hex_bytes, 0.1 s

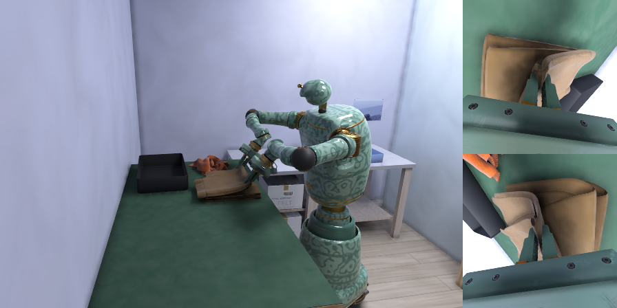R 52 597 1646, -58 78 -21, 79 61 7, 9. L 86 598 1446, -61 79 -2, -77 -60 -21, 8. Base. Camera 677, 0 30 95, 100 -1 0

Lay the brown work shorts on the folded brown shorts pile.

7FD8557FF8188027FCF128077A68037E5806809F08800800800
